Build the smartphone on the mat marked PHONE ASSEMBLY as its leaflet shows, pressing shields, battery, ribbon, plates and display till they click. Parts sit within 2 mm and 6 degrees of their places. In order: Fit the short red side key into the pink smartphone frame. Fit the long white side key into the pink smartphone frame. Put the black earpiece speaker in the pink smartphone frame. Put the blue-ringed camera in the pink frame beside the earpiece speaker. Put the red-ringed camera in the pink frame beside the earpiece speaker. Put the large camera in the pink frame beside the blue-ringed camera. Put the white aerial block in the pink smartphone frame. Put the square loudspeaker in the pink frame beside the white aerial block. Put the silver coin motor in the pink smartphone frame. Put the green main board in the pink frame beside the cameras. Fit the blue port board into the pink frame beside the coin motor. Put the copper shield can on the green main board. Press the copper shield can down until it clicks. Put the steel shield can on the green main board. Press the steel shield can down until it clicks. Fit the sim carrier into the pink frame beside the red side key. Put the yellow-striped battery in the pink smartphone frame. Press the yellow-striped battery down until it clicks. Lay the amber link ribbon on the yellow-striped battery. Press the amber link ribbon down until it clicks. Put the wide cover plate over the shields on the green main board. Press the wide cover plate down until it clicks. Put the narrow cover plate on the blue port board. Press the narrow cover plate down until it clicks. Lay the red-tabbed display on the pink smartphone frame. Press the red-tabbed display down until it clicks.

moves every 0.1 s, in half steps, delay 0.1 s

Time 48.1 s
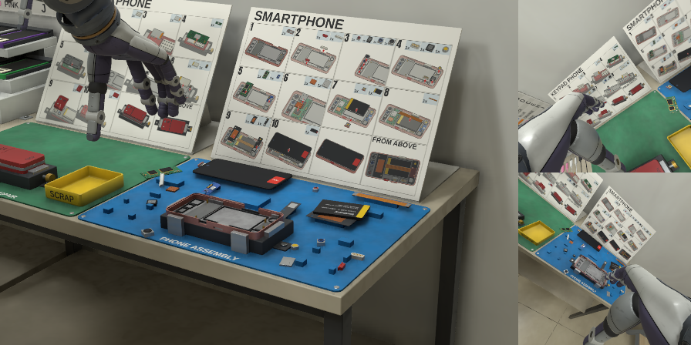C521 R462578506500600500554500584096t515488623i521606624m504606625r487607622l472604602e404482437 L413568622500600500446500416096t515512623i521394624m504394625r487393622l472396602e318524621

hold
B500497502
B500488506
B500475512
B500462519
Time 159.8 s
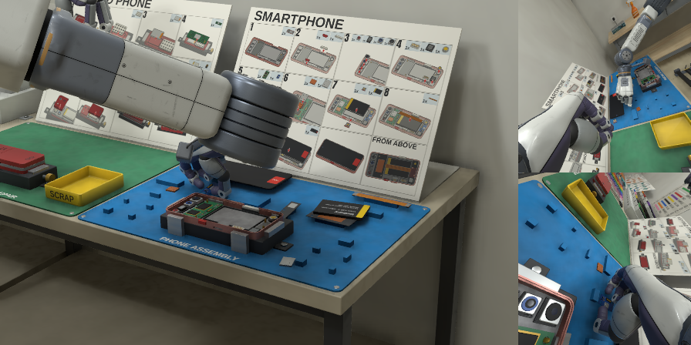C521 R483639591517595525429494570010t517529606i518565608m507543574r491540566l479539559e501573485 L430581622517598489407520530000t514461623i521452625m504451624r488449622l472447610e344556583

Ri500495500
Rt500502500i500495500
Rt500497500i500499500
Rt500500499i500498499m500500499r500500498l500500499
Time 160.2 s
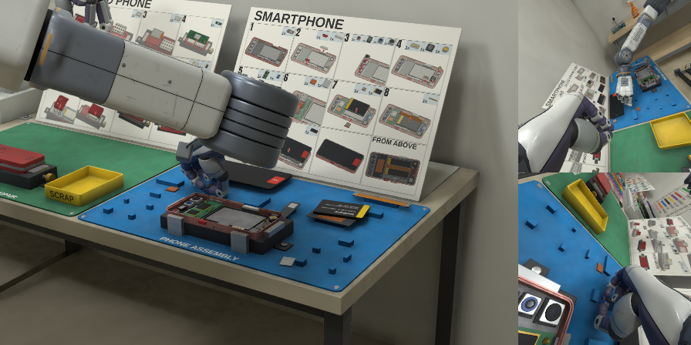C521 R482638591517595525429494570006t517531607i518561608m507543574r491540566l479539559e501573485 L430581622517598489407520530000t514461623i522452625m504451624r488449622l472447610e344556583

Rt500502498i500497498m500500497r500500497l500500497
Rt501504498i501496498
Rt500503499m500500497r499500497l501501498 Li500498500
R500496500i501496499m500500497r499500497l501501498
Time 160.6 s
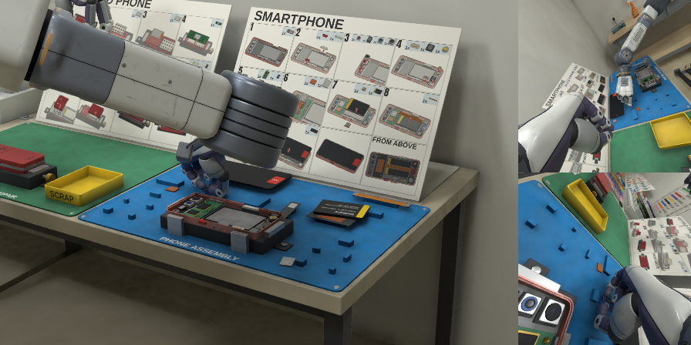C521 R483639591517595525429494570004t518533605i518560607m507543570r490540563l479540556e501573485 L430581622517598489407520530000t514461623i522452625m504451624r488449622l472447610e344556583

R500492500m500500497r500500497l501501498
R500488500t500502500i501495498m500500497r500500497l500500498
R500486500m500500497l500500498
R500490500r500501498l500500498
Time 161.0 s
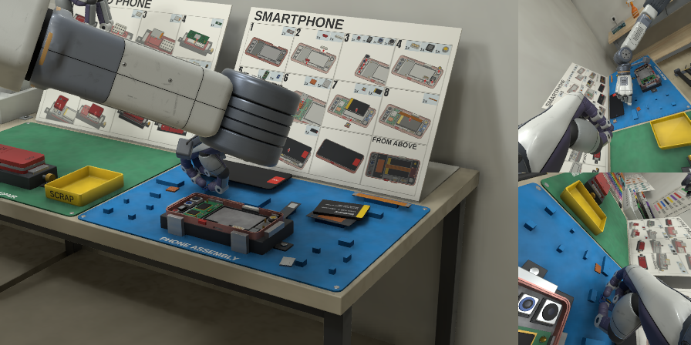C521 R483636591517595525429494570000t518534605i519555606m507543566r490540559l479541553e501572485 L430581622517598489407520530000t514461623i522452625m504451624r488449622l472447610e344556583

Rt500503500i500498500m500501498l500501498
Rt499503501i499498502m499500509r500500507l500498507
Rt500503501i500497502
Rt500503501i500497501m500500507
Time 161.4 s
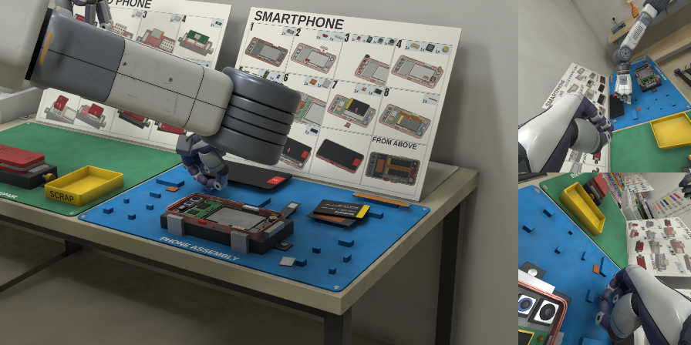C521 R483636591517595525429494570000t518537606i519554608m506543572r490540564l478539558e501572485 L430581622517598489407520530000t514461623i522452625m504451624r488449622l472447610e344556583

Rt500494500i499509500
Rt499490501i498513500
hold
Rt500495500
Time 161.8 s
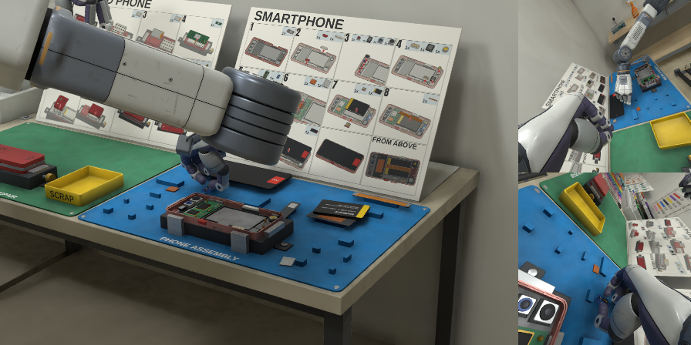C521 R483636591517595525429494570009t517530607i518564608m506543574r490540566l478539560e501572485 L430581622517598489407520530000t514461623i522452625m504451624r488449622l472447610e344556583

hold
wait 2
R500496500
R500492500
R501488498
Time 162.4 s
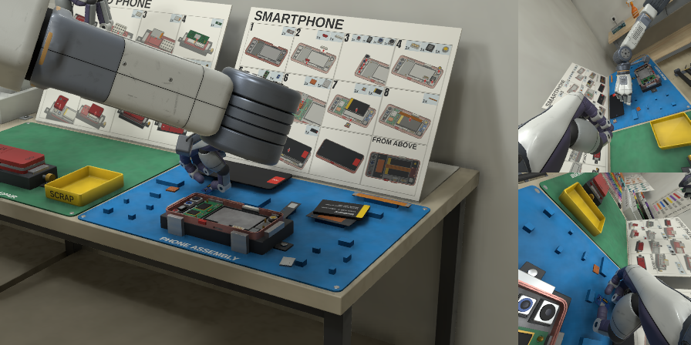C521 R482635591517595525429494570011t517528606i517566608m506543574r490540566l478539560e501571485 L430581622517598489407520530000t514461623i522452625m504451624r488449622l472447610e344556583

R501490498
R500494500
hold
hold
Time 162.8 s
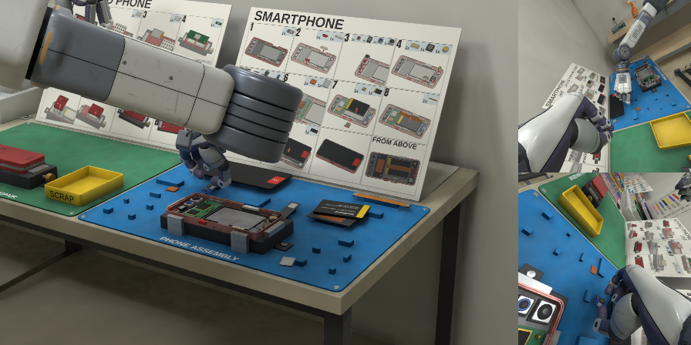C521 R483634590517595525429494570011t517528606i517566608m506543574r490540566l478539560e502571484 L430581622517598489407520530000t514461623i522452625m504451624r488449622l472447610e344556583

hold
R499500502502508501500
R501502503503514504500e503494495
R501508503503516504500
R501512503504512502500
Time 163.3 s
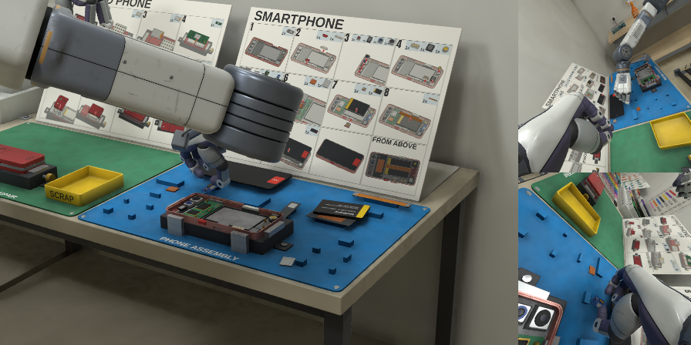C521 R483634591517595525434492575011t517528606i517566608m506543574r490540566l478539560e502570484 L430581622517598489407520530000t514461623i522452625m504451624r488449622l472447610e344556583

R499510502502506501500
hold
R500500500
hold
hold
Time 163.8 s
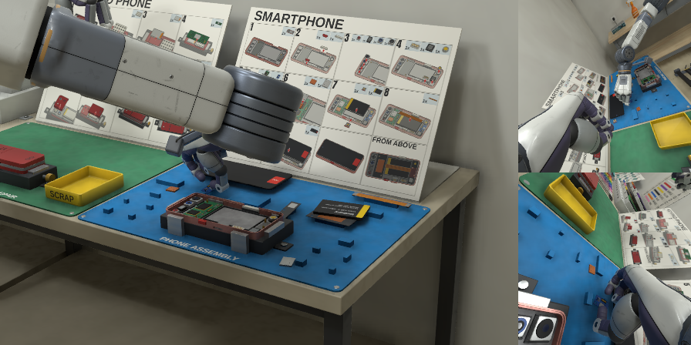C521 R483636591518595525437491577011t517528606i517566608m506543574r490540566l478539560e502571484 L430581622517598489407520530000t514461623i522452625m504451624r488449622l472447610e344556583

R500506500502500501500
R500512500504498500500
R500514500
R500510500
R499506502
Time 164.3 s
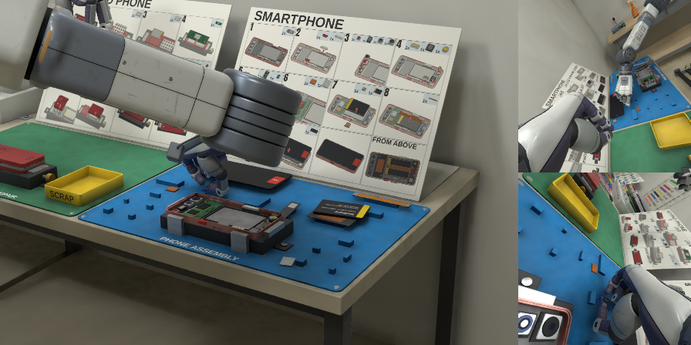C521 R483638591518595527437490577011t517528606i517566608m506543574r490540566l478539560e501572483 L430581622517598489407520530000t514461623i522452625m504451624r488449622l472447610e344556583

R499504502
hold
hold
R500502500t500505500i501494500
hold
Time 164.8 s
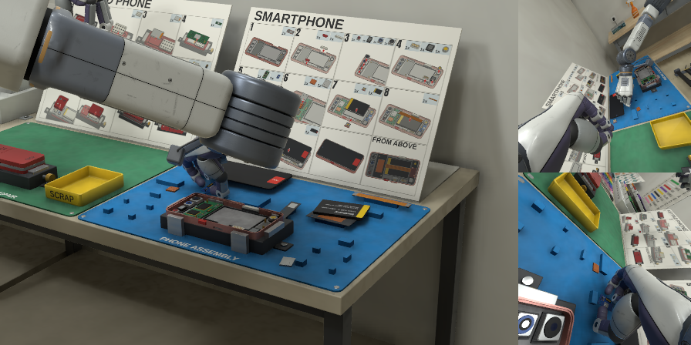C521 R483638591518595527436490577010t517528606i518564608m506543574r490540566l478539560e501572483 L430581622517598489407520530000t514461623i522452625m504451624r488449622l472447610e344556583

Ri501494500
R500502500i500494500 Li500497500
Rt500499499i500498498l501501499
Rt501502498i501496497m500500497r500500497l501501498
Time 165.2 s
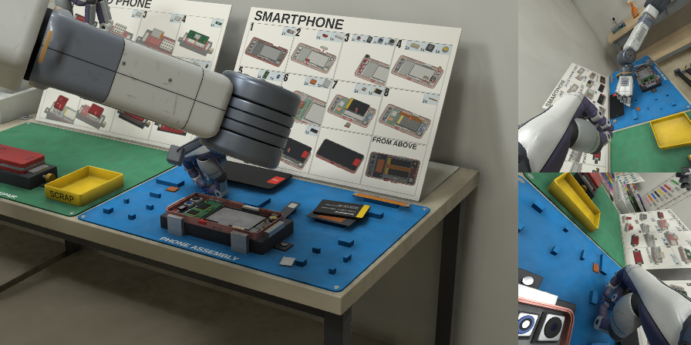C521 R482638591517595528436489576005t517531607i518560609m506543574r490540566l478539560e501572483 L430581622517598489407520530000t514461623i521452625m504451624r488449622l472447610e344556583

Ri501497497l501500497
Rt501504499i501496499m500500497r500500497l500500497
R500498500m500500497r500500497
R500496500m500500497r500500497l500500498
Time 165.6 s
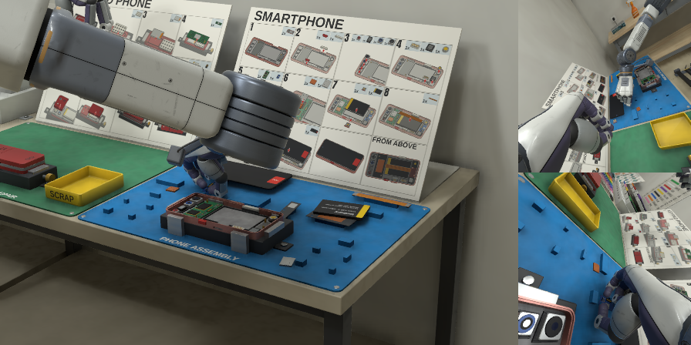C521 R483638591518595527436490577004t518532606i519559608m507543571r490540563l479539556e501572483 L430581622517598489407520530000t514461623i521452625m504451624r488449622l472447610e344556583

R500490500t500502499i500495498m500500497r500500497l501501498
R499486502
R500486500m500500497r500501498l500501498
hold
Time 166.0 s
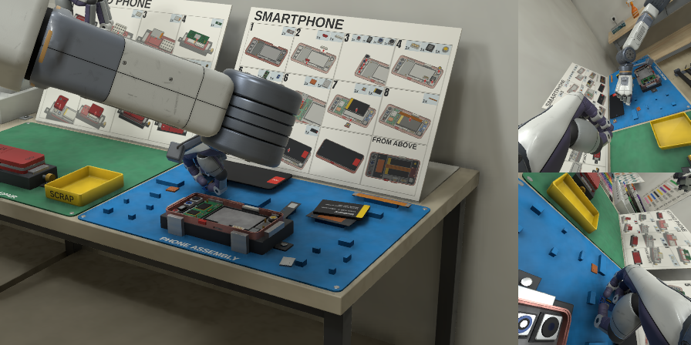C521 R482636591518595527436490576004t518533606i518559608m507543567r490540559l479540554e502571483 L430581622517598489407520530000t514461623i521452625m504451624r488449622l472447610e344556583

hold
Rm500501499r499501499l500501499
hold
R503488495497498501500
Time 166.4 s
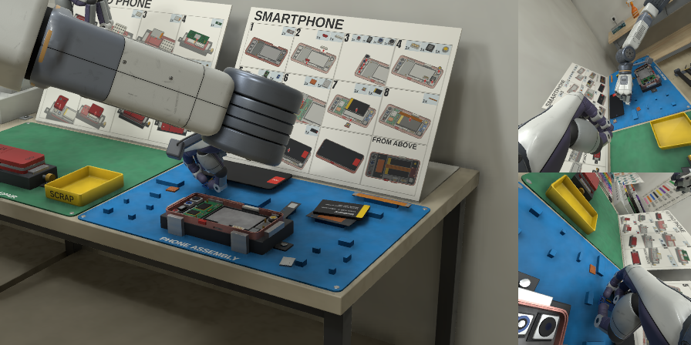C521 R482636591517595527436490576004t518533607i518559608m507544565r490542558l478541552e502571483 L430581622517598489407520530000t514461623i521452625m504451624r488449622l472447610e344556583

R508464481497496501500
R520452459494492503500
R532456428486488504500
R540466408483484507500
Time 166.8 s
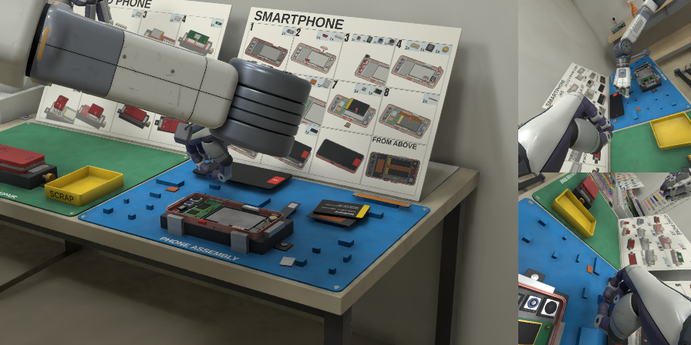C521 R488626580514597522431494573004t518533607i518559608m507544565r490542558l478542552e505565476 L430581622517598489407520530000t514461623i521452625m504451624r488449622l472447610e344556583

R543478403482482508500
R544490401480482507500
R546494402482482508500 Li501498500
R547498400482482508500
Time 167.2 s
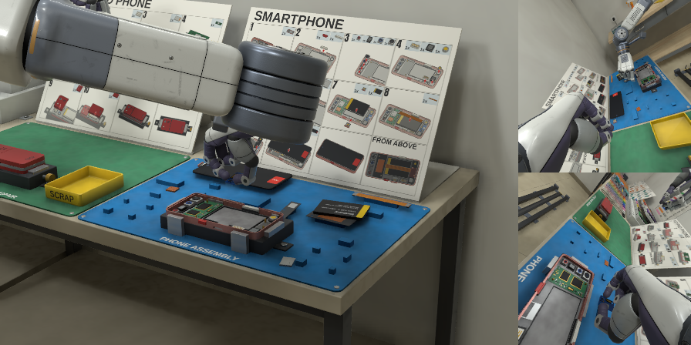C521 R497624558506599511423498563004t518533607i518559608m507544565r490542558l478542552e508558463 L430581622517598489407520529000t514461623i522452625m504451624r488449622l472447610e344556583

R545504399482482508500
R540510413484484509500
R531516435489488508500
R519522460493492505500
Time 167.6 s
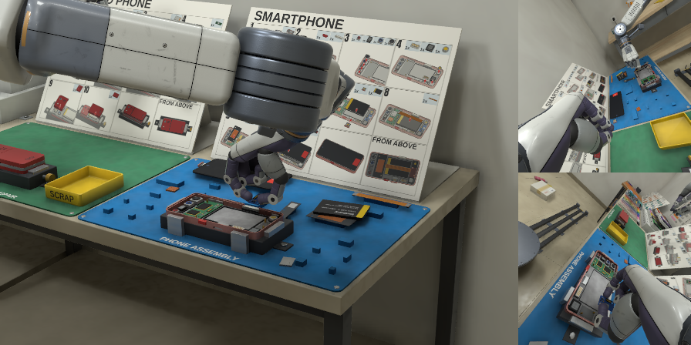C521 R504626541500600502417499555004t518533607i518559608m507544565r490542558l478542552e508553456 L430581622517598489407520530000t514461623i522452625m504451624r488449622l472447610e344556583

R507528483
R499524497
R500512500498500499500
hold
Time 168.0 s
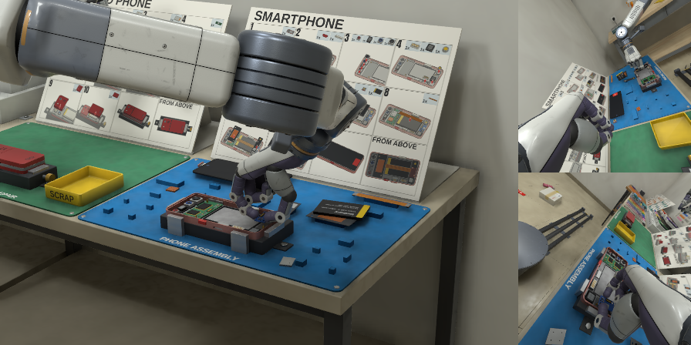C521 R505630540500600500416500554004t518533607i518559608m507544565r490542558l478542552e508555456 L430581622517598489407520529000t514461623i522452625m504451624r488449622l472447610e344556583

hold
hold
R498500499499506502500
R498500499496510503500
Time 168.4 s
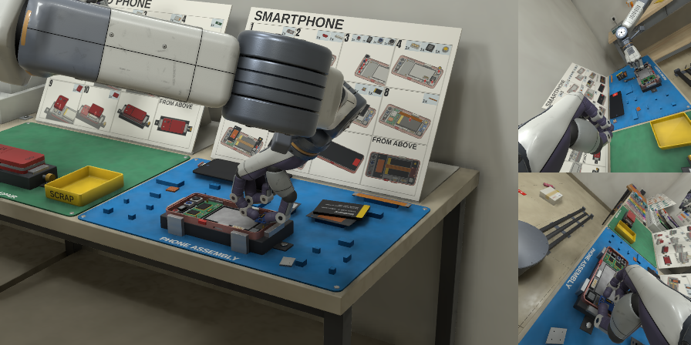C521 R504630540499600500417500556004t518533607i518559608m507544565r490542558l478542552e508554456 L430581622517598489407520530000t514461623i522452625m504451624r488449622l472447610e344556583

R498500499496508503500
R500502500
Li500498500
R500502500
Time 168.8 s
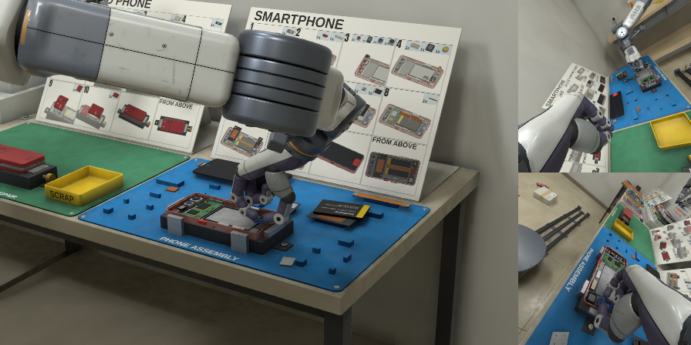C521 R504630540498600498419500559004t518533607i518559608m507544565r490542558l478542552e508554456 L430581622517598489407520530000t514461623i522452625m504451624r488449622l472447610e344556583

hold
hold
Rt499501498i501497498
Rt499500499i500499499
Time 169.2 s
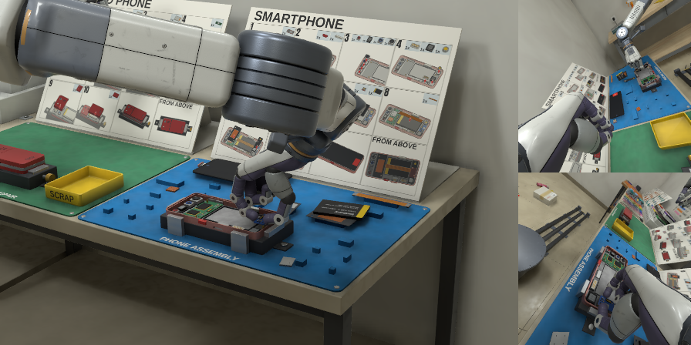C521 R504630540498600498419500559004t518533606i518559608m507544565r490542558l478542552e508554456 L430581622517598489407520530000t514461623i522452625m504451624r488449622l472447610e344556583

R500494500t500499500i500501500
R500488500t500497501i499503500
R500484500t500495500i499506500
R500484500t500497500i499506500m500500502r500500502l500500501
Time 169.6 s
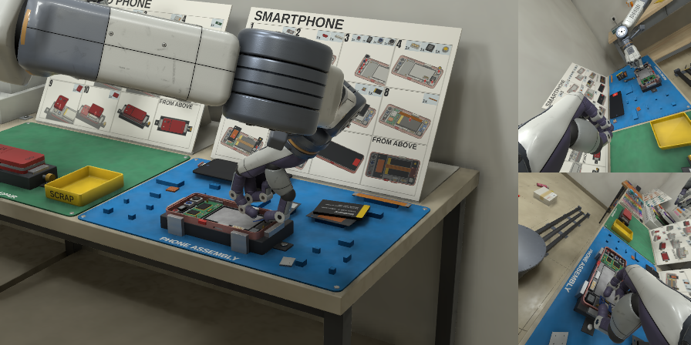C521 R504628540498600498419500559009t517529607i518562608m507544565r490542558l478542552e508554455 L430581622517598489407520530000t514461623i522452625m504451624r488449622l472447610e344556583

R500488500m500499505r500499504l500498503
Ri500501500m500500506l500499503
Rm500500506r500500504l501498503
Rm500500504r500501503l501499503
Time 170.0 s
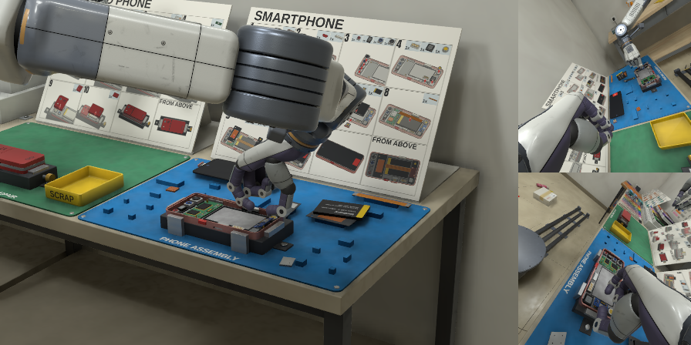C521 R504627540498600498419500559012t517528606i517566608m507544571r490541562l478540556e508553455 L430581622517598489407520530000t514461623i522452625m504451624r488449622l472447610e344556583

Rt500505500i501494500m500500503r500499504l501499504
R497500501501500498500
R496500500504500497500i501494500
R496500498504500497500t500502500i500494500
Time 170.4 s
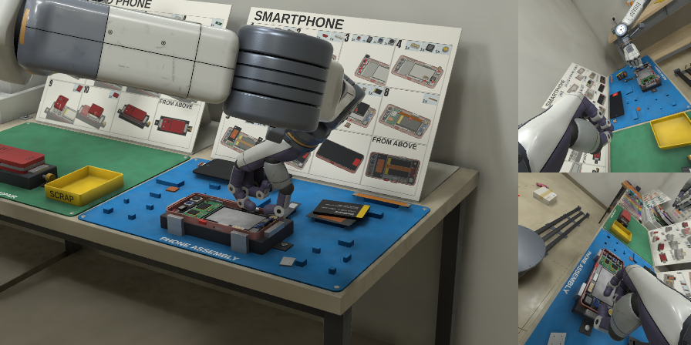C521 R504627540499600499419500559004t517533607i518560608m507544574r490540566l479539560e508553454 L430581622517598489407520530000t514461623i522452625m504451624r488449622l472447610e344556583

R498500499i500494500
R500512500t500502500i501494500
R500524500t500503500i501495499
R500522500t500504500
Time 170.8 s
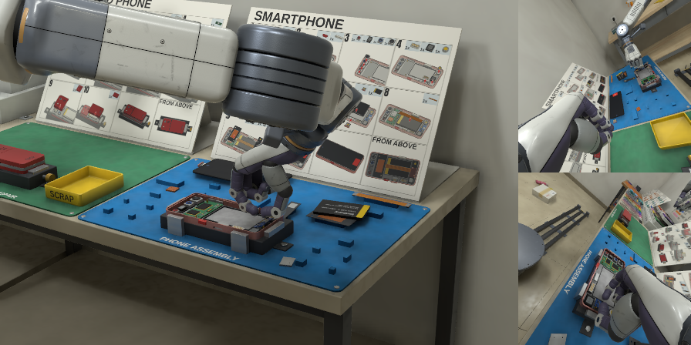C521 R503630540500600500419500559000t517536607i519552608m507544574r490540566l479539560e508553454 L430581622517598489407520530000t514461623i522452625m504451624r488449622l472447610e344556583

R500514500t500504500e502498505
R502508501t500503500
R503506499t500503501
Rt500503501
